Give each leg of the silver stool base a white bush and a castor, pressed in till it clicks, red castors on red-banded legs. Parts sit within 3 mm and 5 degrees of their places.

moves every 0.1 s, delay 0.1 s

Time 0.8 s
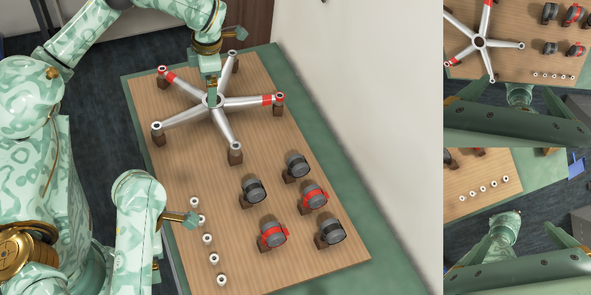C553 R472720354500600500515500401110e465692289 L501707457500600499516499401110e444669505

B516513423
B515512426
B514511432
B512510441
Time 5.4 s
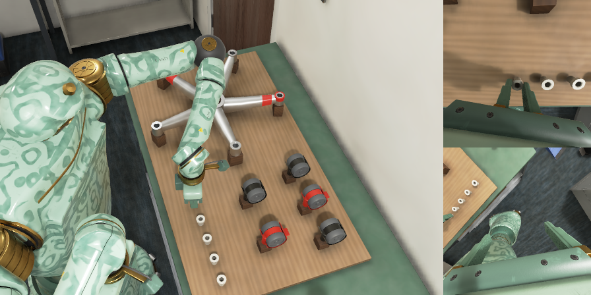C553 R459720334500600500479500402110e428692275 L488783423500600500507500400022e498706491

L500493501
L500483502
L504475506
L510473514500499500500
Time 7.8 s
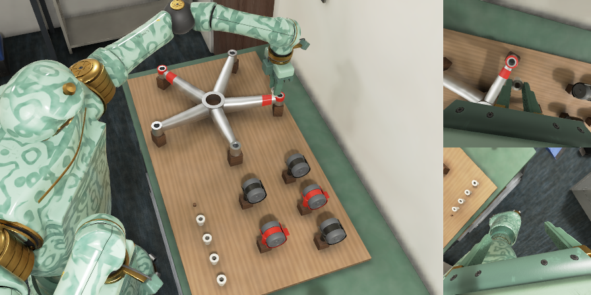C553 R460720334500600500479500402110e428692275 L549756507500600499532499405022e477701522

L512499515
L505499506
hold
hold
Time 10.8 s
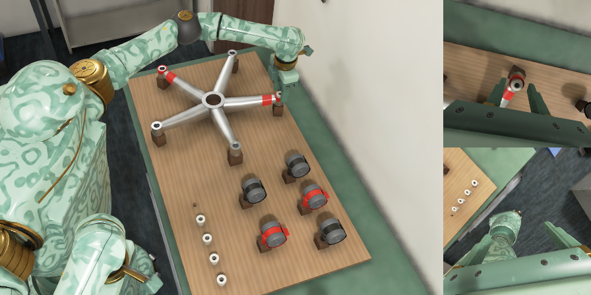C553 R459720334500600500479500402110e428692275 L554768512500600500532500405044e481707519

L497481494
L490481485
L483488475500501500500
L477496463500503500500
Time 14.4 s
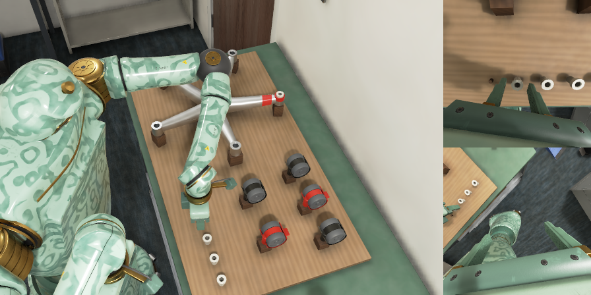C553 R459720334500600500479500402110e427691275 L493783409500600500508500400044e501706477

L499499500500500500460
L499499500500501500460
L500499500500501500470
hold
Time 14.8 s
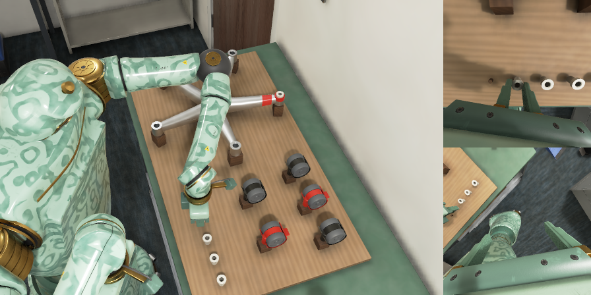C553 R460720334500600500479500402110e427691275 L493783409500600500508500400022e501706477

L500498501
L500488502
L500477505
L502474514500499500500
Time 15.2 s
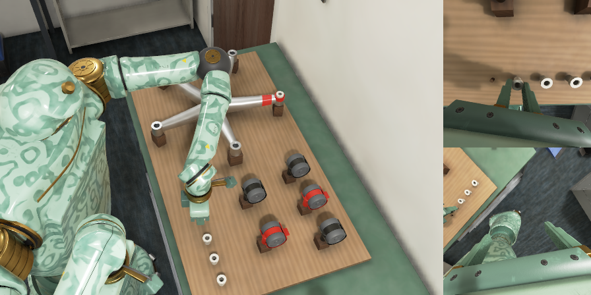C553 R460720334500600500479500402110e427691275 L493780409500600500507500400022e501705478

L504477526
L507482541500498501500
L508485551500497501500
L509487556
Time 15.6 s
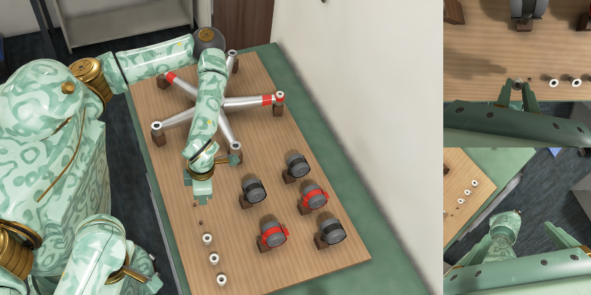C553 R460720334500600500479500402110e427691275 L495771422500600499509499400022e498698489

L509487558501497500500
L509488557501497500500
L509488556501497500500
L509488557501497500500
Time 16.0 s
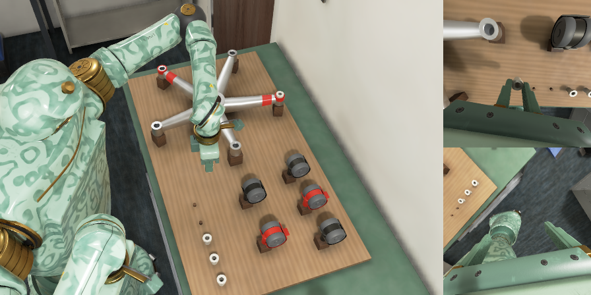C553 R459720334500600500479500402110e427691275 L499766445500600499513499401022e485697513

L509488557501497501500
L509488557501497501500
L510488557501497500500
L510490557501497500500
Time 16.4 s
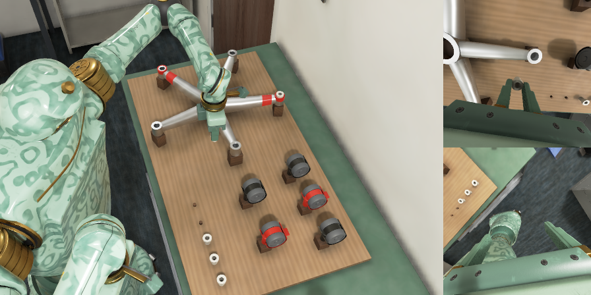C553 R459720334500600500479500402110e427691275 L502761469500600499517499402022e467700530

L510492558501497500500
L510495558501497500500
L510497558501496500500
L510498558501496500500
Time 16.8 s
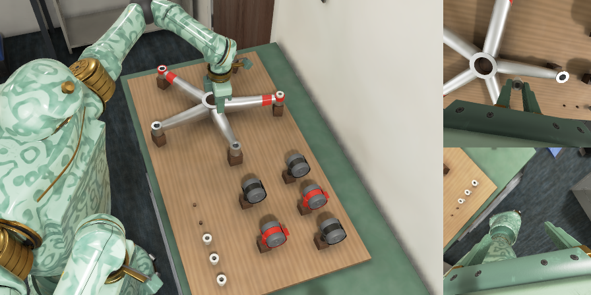C553 R459720334500600500479500402110e427691275 L506758492500600499522499402022e452706538

L510498559501497500500
L510498559502497500500
L510498559502497500500e489507502
L510498558501497500500e494505501
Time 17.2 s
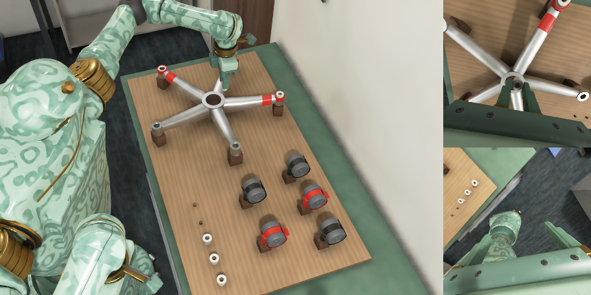C553 R459720334500600500479500402110e427691275 L510757516500600499526499404022e443709541

L510498559501497500500e498503500
L510497559501497500500
L510498559501497500500
L510498558
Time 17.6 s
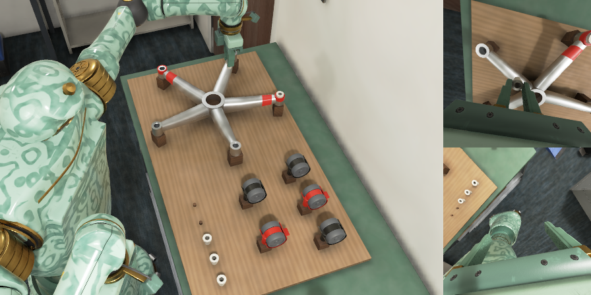C553 R459720334500600500479500402110e428692275 L514756540499600499530499405022e442711541

L510498555
L507498544502499500500
L505498531
L502498516
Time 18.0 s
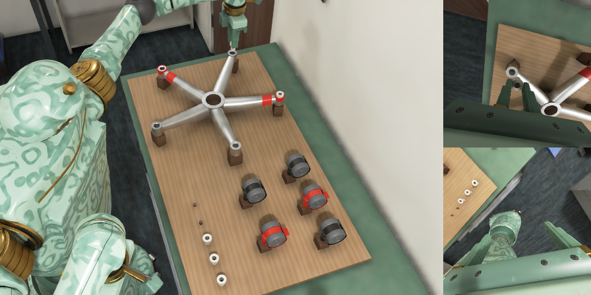C553 R460720334500600500479500402110e428692275 L517756560499600499532499405022e448708540

L501499506
hold
hold
L498507499
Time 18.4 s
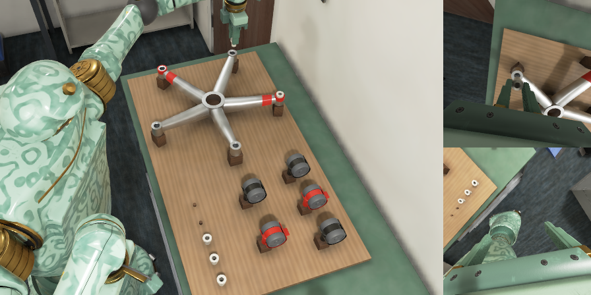C553 R459720334500600500479500402110e428692275 L518756563499600500532500405022e449708539

L497514498
L497516499
L499514500
L499512500
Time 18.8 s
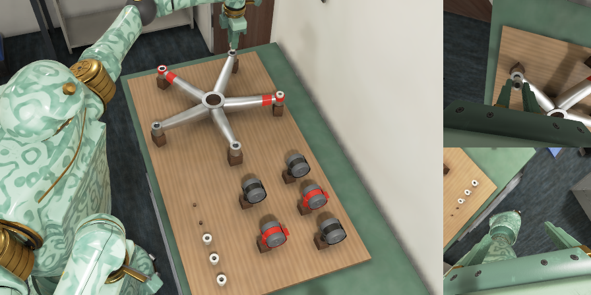C553 R459720334500600500479500402110e428692275 L517761562499600500532501405022e448708540

L500510500
L500509500
L500510500
L500514500499500500500
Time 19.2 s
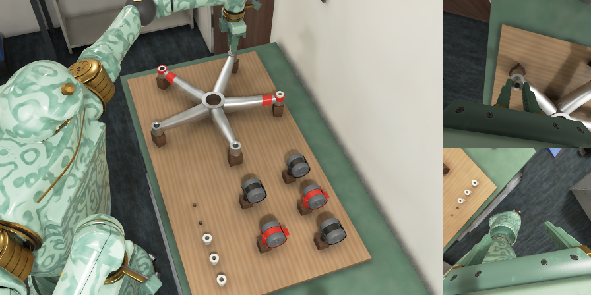C553 R459720333500600500479500402110e428692275 L517764562500600501532501405022e448709540

L500516500
L500515500
L500519500
L500520500
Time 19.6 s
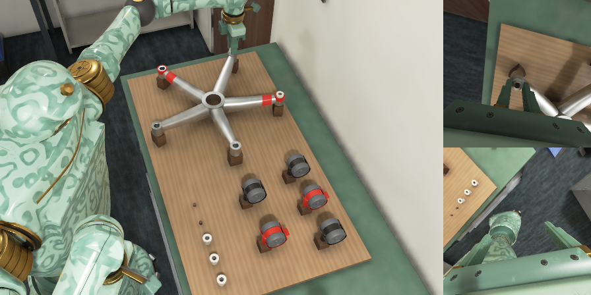C553 R459720333500600500479500402110e428692275 L517767562501600500532500405022e448709540

L500519500
hold
hold
L500515500
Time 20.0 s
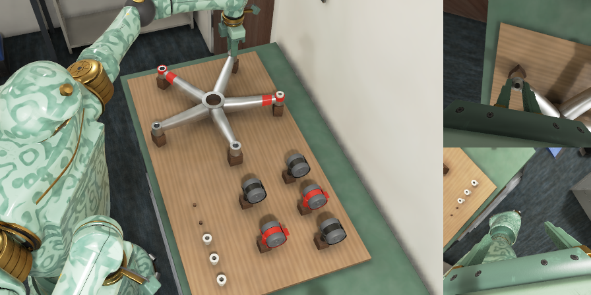C553 R459720333500600500479500402110e428692275 L517768562501600501532500405022e448709540

hold
L500513500
L500507500
L500501500499500501522
L500499500
hold
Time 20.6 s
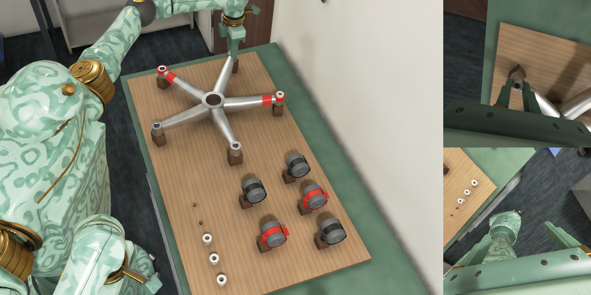C553 R459720334500600500479500402110e428692275 L517769562500600500532500405037e448710540

hold
L500497499500500500529
L501489498
L502480494
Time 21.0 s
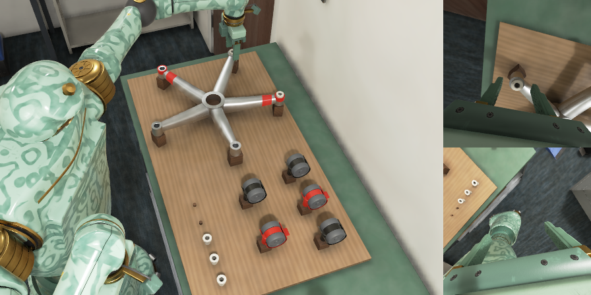C553 R459720334500600500479500402110e428692275 L517768562500600500532500405073e448710540

L505481483501500499500
L509488470501500498500
L514495457501500497500
L517499449501500496500
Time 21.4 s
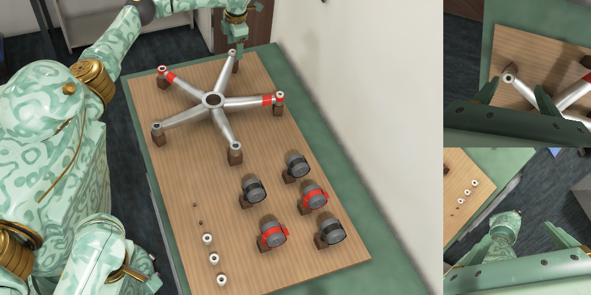C553 R459720334500600500479500402110e428692275 L519762557501600500532500405073e448709540

L518500445501500495500
L518500445501500495500
L519501444501500495500
L519501445501500495500
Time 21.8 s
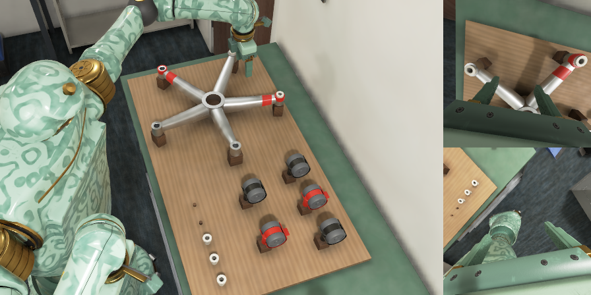C553 R459720334500600500479500402110e428692275 L527761534508600503532500405073e450708539

L518500445501501495500
L518500445501501495500e524491489
L518500444501500495500e527491485
L519500444501500494500e528492483
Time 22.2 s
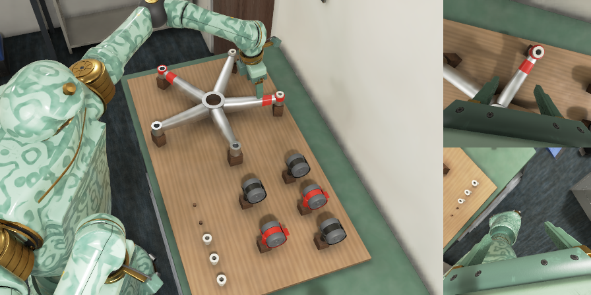C553 R459720334500600499479499402110e428692275 L535762511514599505532500405073e459706535

L518501445501500495500
L518500445501500495500
L518500445502500495500
L518500444501500494500
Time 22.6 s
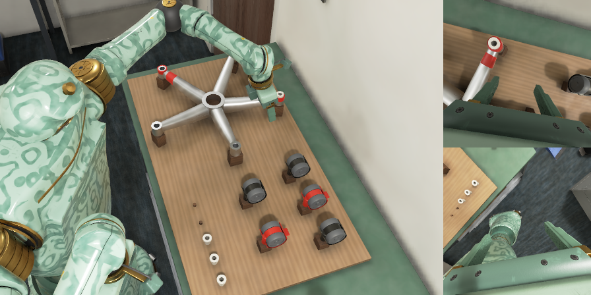C553 R459720334500600499479499402110e428692275 L543762488521597508532500405073e472703526

L518500445501500494500
L519500445501501495500
L518500446501501496500
L517501448501500497500e525495459
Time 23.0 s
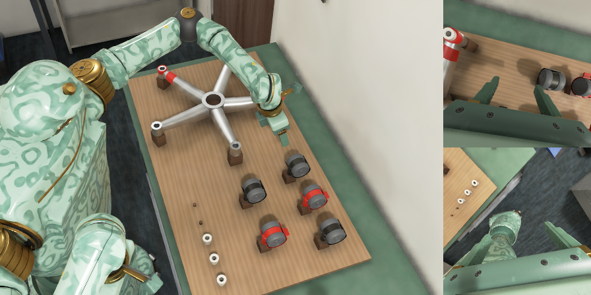C553 R459720334500600499479499402110e428692275 L551762465528595510532500405073e486702512

L513501460e519496465
L509501472
L504501486
hold
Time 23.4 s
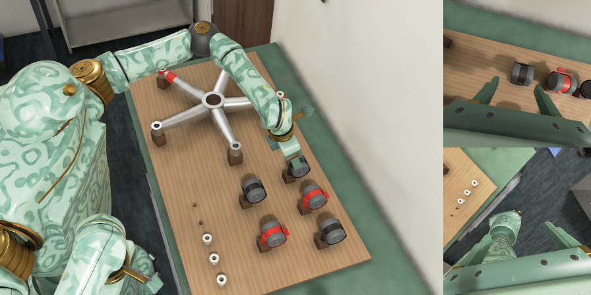C553 R460720334500600500479500402110e428692275 L557763447530595511532501405073e495700498

hold
L499500501
hold
hold
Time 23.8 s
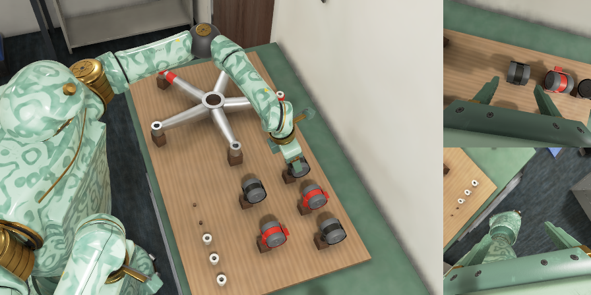C553 R460720334500600500479500402110e428692275 L557763446530595511532500405073e495701497

L503511501
L506522502
L508527503
L507524503
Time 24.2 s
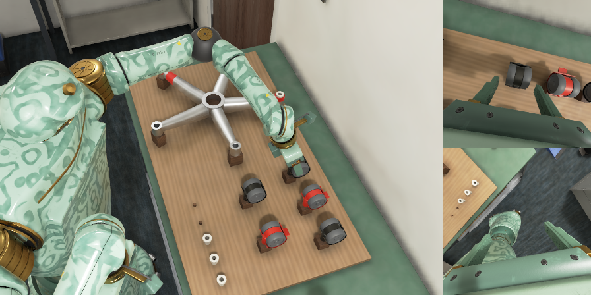C553 R460720334500600500479500402110e428692275 L559769447530595511532500405073e496703496

L505519502
L504515502
L503510501
L502505501
